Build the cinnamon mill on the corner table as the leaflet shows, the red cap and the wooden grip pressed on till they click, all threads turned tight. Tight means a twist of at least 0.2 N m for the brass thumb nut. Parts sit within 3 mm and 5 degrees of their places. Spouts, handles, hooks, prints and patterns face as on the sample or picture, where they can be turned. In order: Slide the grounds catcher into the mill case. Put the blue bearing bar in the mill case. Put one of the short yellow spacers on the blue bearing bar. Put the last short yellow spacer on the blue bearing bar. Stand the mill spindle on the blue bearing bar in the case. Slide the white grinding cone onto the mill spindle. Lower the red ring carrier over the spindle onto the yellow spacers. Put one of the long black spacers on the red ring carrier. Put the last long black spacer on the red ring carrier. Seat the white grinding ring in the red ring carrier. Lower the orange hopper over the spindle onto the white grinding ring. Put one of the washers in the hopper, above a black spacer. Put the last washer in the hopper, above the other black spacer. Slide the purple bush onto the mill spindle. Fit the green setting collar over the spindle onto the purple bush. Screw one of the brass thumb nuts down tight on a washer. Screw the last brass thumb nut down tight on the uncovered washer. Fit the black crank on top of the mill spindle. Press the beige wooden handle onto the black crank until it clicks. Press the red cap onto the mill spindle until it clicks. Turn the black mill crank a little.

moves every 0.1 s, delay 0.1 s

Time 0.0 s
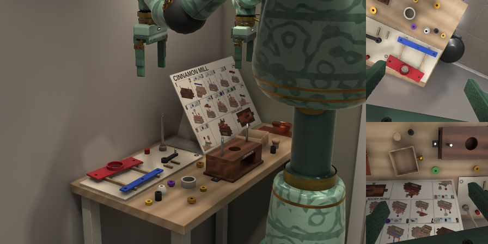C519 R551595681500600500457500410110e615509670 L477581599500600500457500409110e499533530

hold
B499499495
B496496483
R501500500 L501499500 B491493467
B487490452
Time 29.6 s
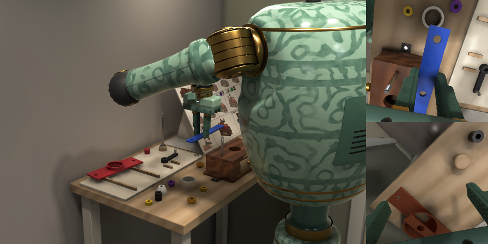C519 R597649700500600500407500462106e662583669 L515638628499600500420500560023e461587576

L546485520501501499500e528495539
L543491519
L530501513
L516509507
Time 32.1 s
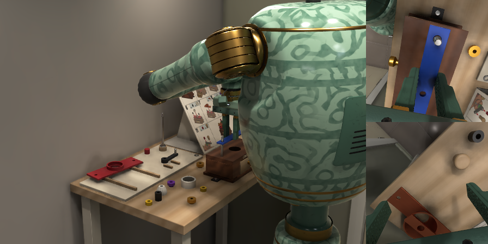C519 R597649700500600500407500462106e662583669 L537646638501600499420502560023e479592594

L500522499e507518492
L500517500
L501510500
L500504499
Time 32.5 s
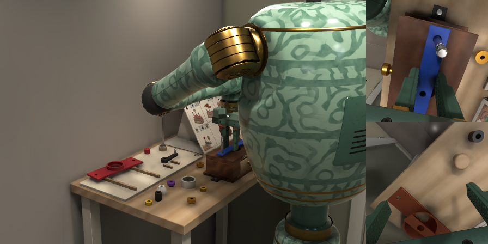C519 R597649700500600500407500462106e662583669 L537655638501600498420502560023e481599591

hold
hold
L500501499499500500513
hold
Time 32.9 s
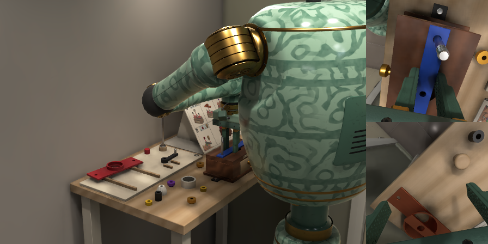C519 R597649700500600500407500462106e662583669 L537656638501600499420502560023e482599590

L500501499500500500500
hold
hold
hold
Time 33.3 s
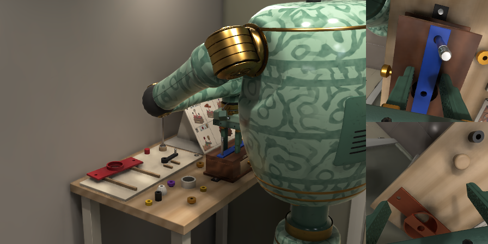C519 R597649700500600500407500462106e662583669 L537656638501600499420502561036e482599591

L499497500
L499489500
L498476499500498500500
L497462497500495500500
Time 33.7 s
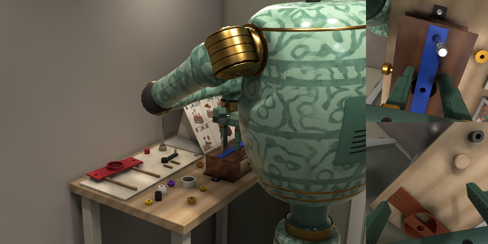C519 R597649700500600500407500462106e662583669 L537652638501600499420502560036e481598591

L492455493500494500500
L485457486500493500500
L476467477500492500500e472476485
L467483469499493500500e469487471
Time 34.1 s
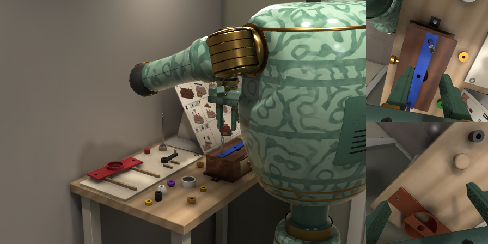C519 R598649700500600500407500462106e662583669 L532634633501600500414501552036e473585592

L463498466499493500500e469496461
L463510466499493500500e473504455
L464517466499493501500e478508451
L464520467500493501500
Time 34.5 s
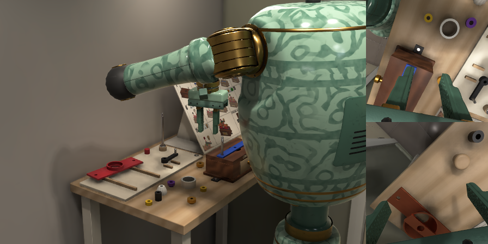C519 R597649700500600500407500462106e662583669 L516635619501600500409501542036e460583576

L465522467500492501500
L465522467500492501500
L465521468500493500500
L465521468500493500500
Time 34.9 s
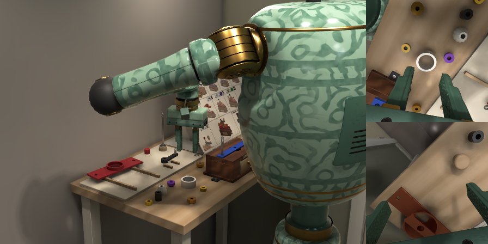C519 R597649700500600500407500462106e662583669 L500644605501600500405501531036e453585552

L465522468500493501500
L465523469500493501500
L466523470500493500500
L468523471500493500500
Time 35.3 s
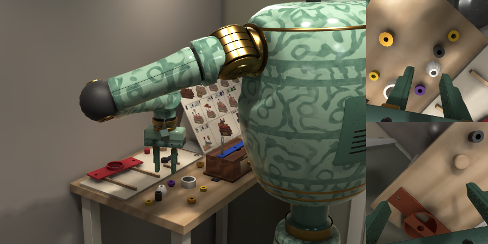C519 R597649700500600500407500462106e662583669 L484655591500600500402500521036e451582531

L474521477500494501500
L484517485500496501500
L492511492500498500500
L497504498500499500500
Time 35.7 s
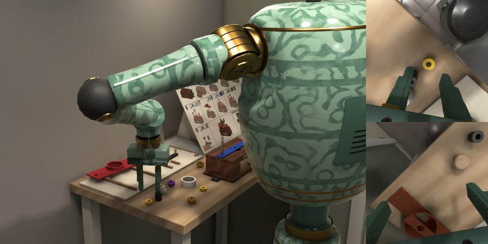C519 R597649700500600500407500462106e662583669 L474663582500600500401500513036e452578520

hold
hold
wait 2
L501505499
L501511498
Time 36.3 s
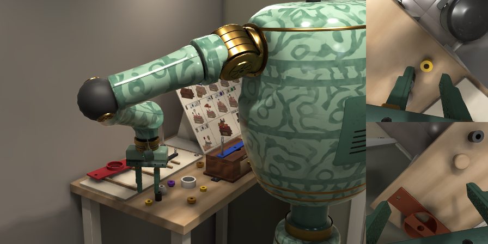C519 R597649700500600500407500462106e662583669 L474664582500600500401500512036e452578520

L501515498
L501516499
L500514499
L500510499
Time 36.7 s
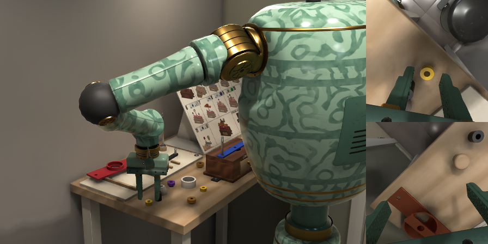C519 R597649700500600500407500462106e662583669 L474670582500600500401500512036e453581521

L500505499
hold
hold
hold
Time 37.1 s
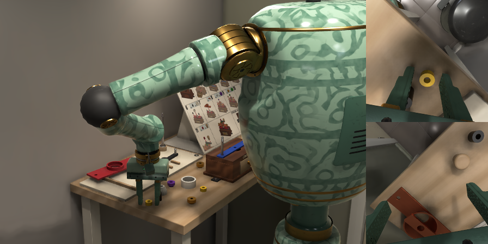C519 R597649700500600500407500462106e662583669 L474673581500600500401500512036e453582521

L500499500500500500464
hold
hold
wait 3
L501496499
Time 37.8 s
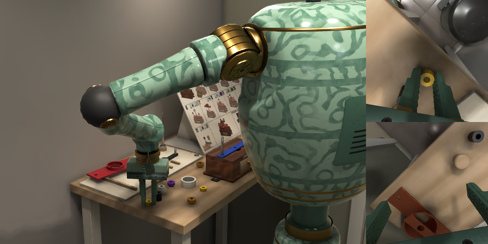C519 R597649700500600500407500462106e662583669 L474673581500600500401500512018e453582521

L502488498
L508477500
L518466503
L527462508
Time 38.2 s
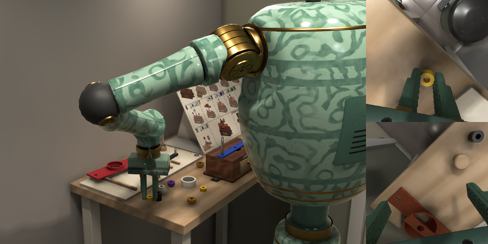C519 R597649700500600500407500462106e662583669 L476667581500600500401500512018e453580520

L532464515
L535468522
L537472527
L538476530
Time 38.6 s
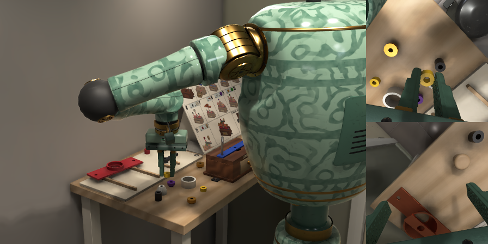C519 R597649700500600500407500462106e662583669 L491650589500600500401500512018e451583532

L538479531
L539480532
L538481532
L537481533
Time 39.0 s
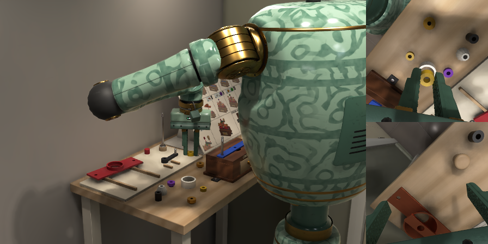C519 R597649700500600500407500462106e662583669 L506642601500600500401500513018e453587551

L537481533
L536483534
L533485537
L524491533
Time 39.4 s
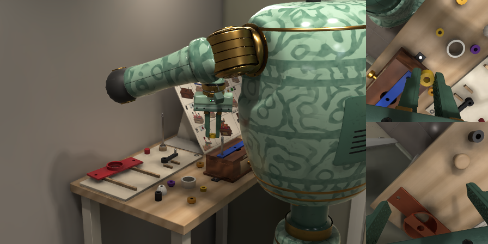C519 R597649700500600500407500462106e662583669 L522634616499600500401499513018e461584578

L511498524
L502501514
L500501505
hold
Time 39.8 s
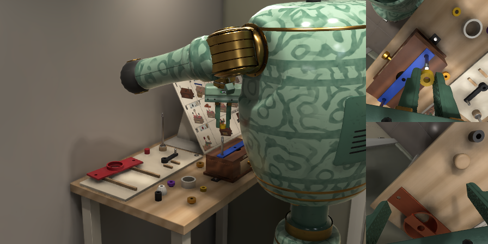C519 R597649700500600500407500462106e662583669 L529632627500600500401500513018e468582588

hold
hold
L499508499e502509497
L499515499e503515495
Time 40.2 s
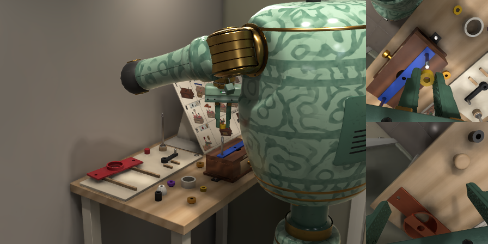C519 R597649700500600500407500462106e662583669 L529632627500600500401500513018e468582588

L500514499e503513496
L500511500
L500509500
L500507500
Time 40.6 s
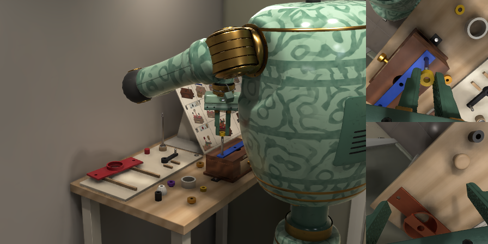C519 R597649700500600500407500462106e662583669 L529638627500600500401500512018e469588586

L500509499
L500512499
L500510500
L500506500
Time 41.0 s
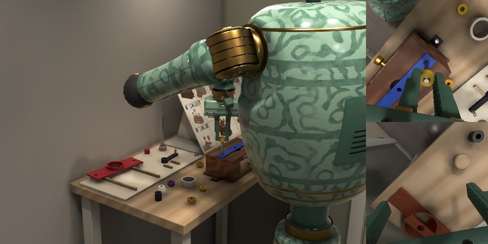C519 R597649700500600500407500462106e662583669 L529643627500600500401500513018e470592585

hold
L500500499
hold
hold
L500507500
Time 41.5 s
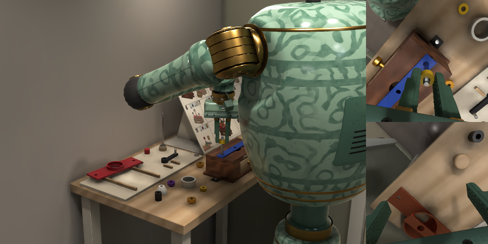C519 R597649700500600500407500462106e662583669 L529644627500600500401500513018e470592584

L500514500
L500519500
L500521500
L500516499
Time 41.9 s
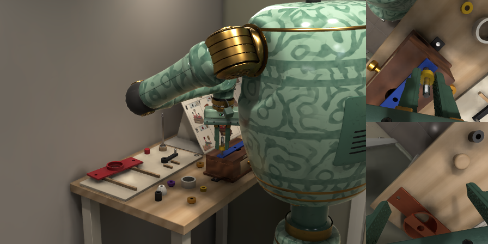C519 R597649700500600500407500462106e662583669 L529651627500600500401500512018e471596583

L500509499e504509495
L500504500
hold
hold
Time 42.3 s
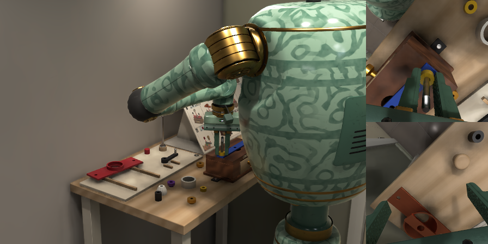C519 R597649700500600500407500462106e662583669 L529654627500600500401500513018e473599581

hold
L500502500500500500518
hold
hold
hold
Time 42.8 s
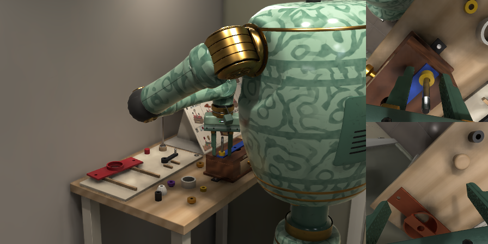C519 R597649700500600500407500462106e662583669 L529655627500600500401500513036e473600581

L500495499
L500487499
L499477498500499500500
L497467494499496500500
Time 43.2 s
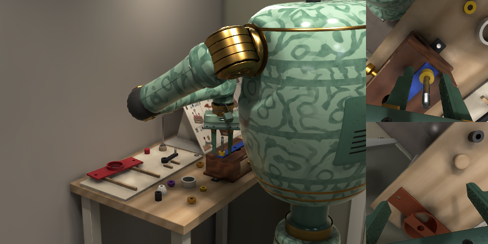C519 R597649700500600500407500462106e662583669 L529652627500600500401500513036e472598582

L491477485499492500500
L484502474500486500500
L480521468500482500500
L479528467500481500500e488516458
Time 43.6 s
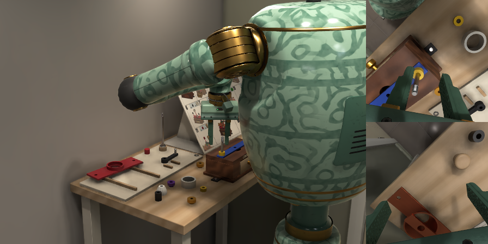C519 R598649700500600500407500462106e662583669 L525645621500600500400500500036e466592578

L481530468500482500500e491516457
L483530471499482500500e494513460
L486527477499485500500e497509468
L491521486500489500500
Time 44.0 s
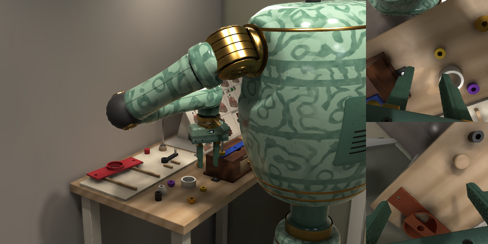C519 R597649700500600500407500462106e662583669 L516658607500600500404500471036e461598560

L496512493500494500500
L499505498
hold
hold
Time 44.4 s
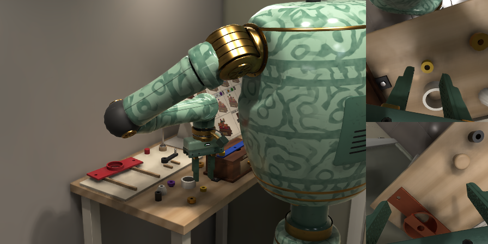C519 R597649700500600500407500462106e662583669 L513664603500600499408500461036e461600554

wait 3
L501499499
hold
L500499500
hold
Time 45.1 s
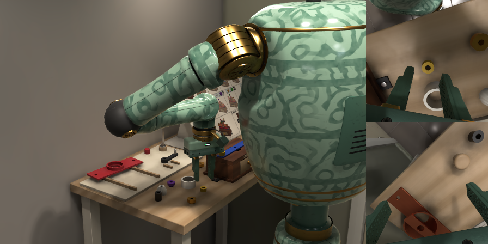C519 R597649700500600500407500462106e662583669 L514664603501600499408500461036e461600554

hold
L500505499
L500511498501500501500
L500515498
L499516499
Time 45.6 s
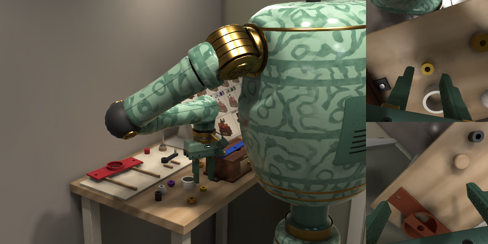C519 R597649700500600500407500462106e662583669 L514666603500600500408500461036e461601553

L500514499
L500510500
L500505500
hold
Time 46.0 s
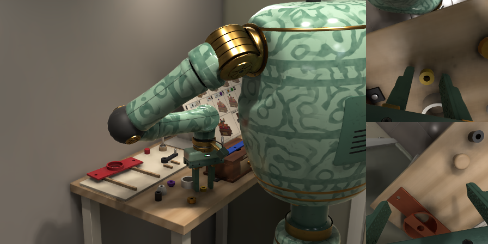C519 R597649700500600500407500462106e662583669 L514673603500600500408500461036e463604552

L500500499
hold
L500500500500500500464
hold
hold
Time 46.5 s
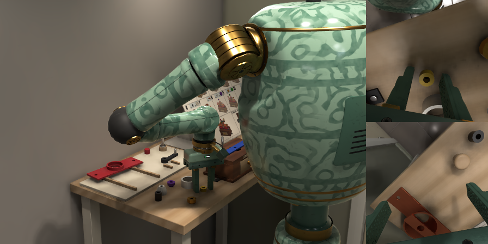C519 R597649700500600500407500462106e662583669 L513673603500600500408500461035e463604552

hold
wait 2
L500498499
L501492499
L502483499
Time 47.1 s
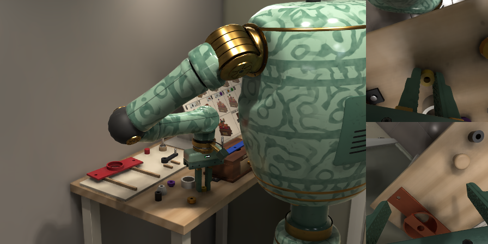C519 R597649700500600500407500462106e662583669 L514673603500600500408500461018e463604552

L505471500
L509462501
L513457505
L516456511
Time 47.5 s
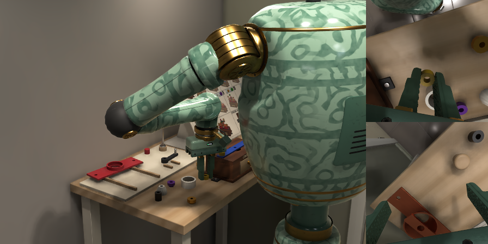C519 R597649700500600500407500462106e662583669 L516661603500600501408500461018e461600555

L520459518
L523464524
L526470529
L527476534
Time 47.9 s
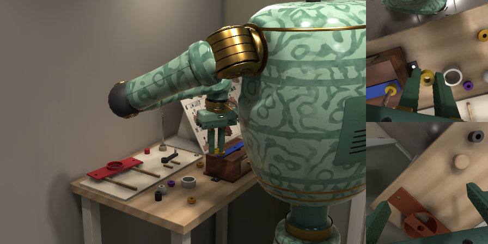C519 R597649700500600500407500462106e662583669 L524643610500600500408500461018e462592573

L528482537e524489542
L528487538e528494537
L527490540e530494534
L527491541e531494531
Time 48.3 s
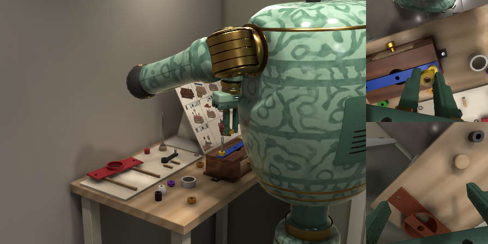C519 R597649700500600500407500462106e662583669 L537635626499600500408499461018e473586592

L527492541e533496527
L525493542e535497524
L521496542
L516499540501499499500
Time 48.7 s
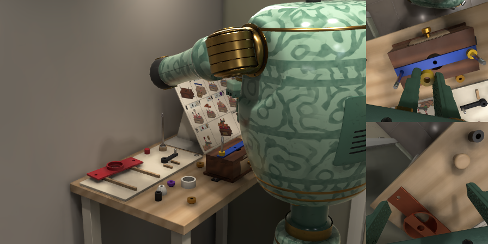C519 R597649700500600500407500462106e662583669 L549631645499600499408499461018e488583605

L507502530
L500504519
L497504509
hold
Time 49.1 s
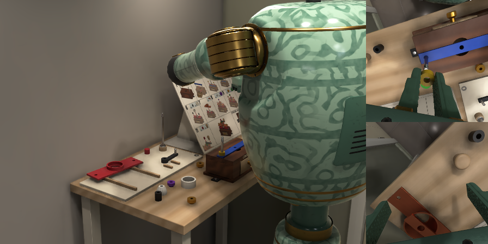C519 R597649700500600500407500462106e662583669 L553631658500600499408500461018e499583610

hold
hold
hold
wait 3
L500507499
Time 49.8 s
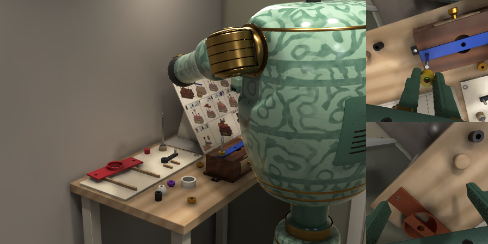C519 R597649700500600500407500462106e662583669 L553632659500600500408500461018e499583610

L500514499
L500514499
L500511499
L500508499
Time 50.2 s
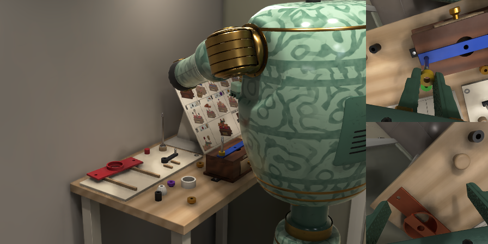C519 R597649700500600500407500462106e662583669 L553637658500600500408500461018e499586609

L500507500
L500510500
L500512499e504511496
L500509499
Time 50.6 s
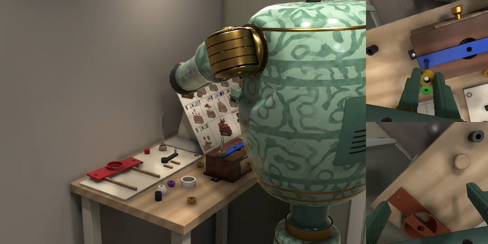C519 R597649700500600500407500462106e662583669 L552642659500600500408500461018e500588608

L500506500
L500504500
hold
hold
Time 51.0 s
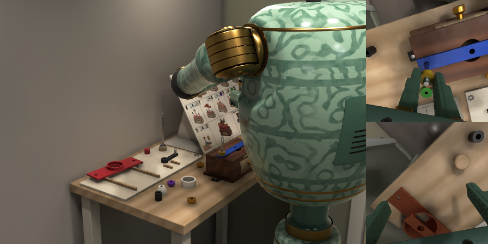C519 R597649700500600500407500462106e662583669 L553644659500600500408500461018e501591607

L500499499
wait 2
L500507499
L500514499
L500519500
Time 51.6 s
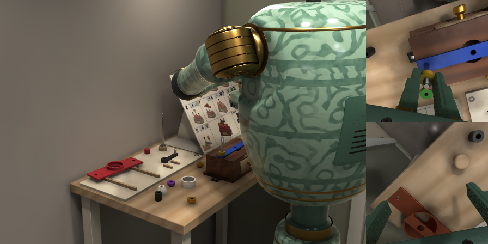C519 R597649700500600500407500462106e662583669 L553646658500600500408500461018e501592607

L500520500
L500516499
L500510499
hold
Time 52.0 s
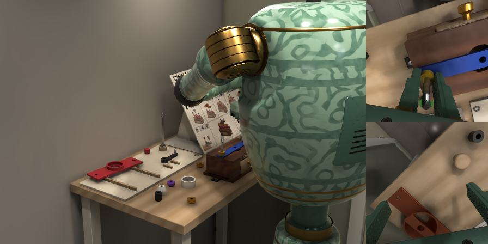C519 R597649700500600500407500462106e662583669 L553654658500600500408500461018e503596605

hold
hold
L499501500500500500512
hold
hold
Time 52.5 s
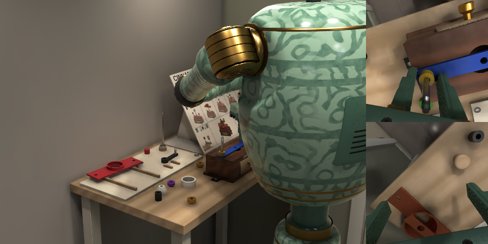C519 R597649700500600500407500462106e662583669 L552654658500600500408500461030e503597605

hold
L500496500
L500488500
L500475500500501500500
L500462499501502500500
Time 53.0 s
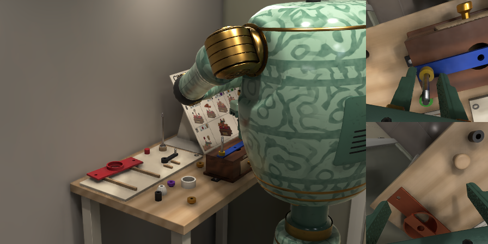C519 R597649700500600500407500462106e662583669 L552651659500600500408500461030e503595605

L495454501502503501500
L488452504504506502500
L477457507505508502500
L465467509505509502500e476486494
